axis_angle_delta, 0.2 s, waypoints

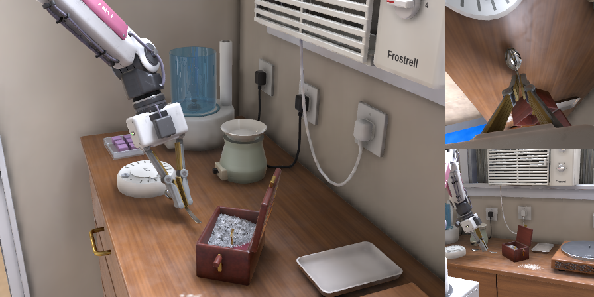R 602 137 46, 19 -36 -91, 98 16 14, 5. Camera 374 -711 527, 32 86 -40, 94 -35 0

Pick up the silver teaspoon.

position: -2.1 -0.9 -1.6; rotation: -0.10 0.04 -0.99 4.5; gripper: 0.2
